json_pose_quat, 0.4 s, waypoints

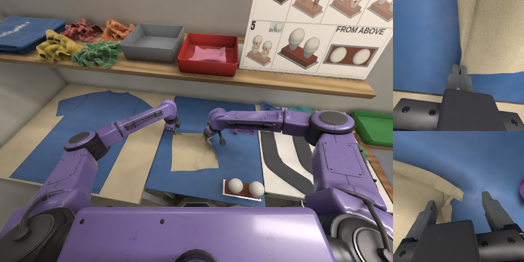R 508 -88 52, 22 3 -97, 49 -87 8, 80. L 543 135 21, 0 0 -100, -98 19 0, 2. Base. Head 0 57. Camera 120 0 695, 54 0 -84, 0 -100 0
{"right": {"position": [0.508, -0.088, 0.052], "rotation": [0.014, 0.960, 0.255, 0.112], "gripper": 0.080}, "left": {"position": [0.543, 0.135, 0.021], "rotation": [0.001, 0.635, -0.773, -0.001], "gripper": 0.002}, "base": [0.000, 0.000, 0.000], "head": [0.000, 1.001]}

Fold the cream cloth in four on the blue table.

{"right": {"position": [0.504, -0.083, 0.050], "rotation": [0.018, 0.984, 0.092, 0.154]}, "left": {"gripper": 0.005}, "head": [0.002, 1.002]}
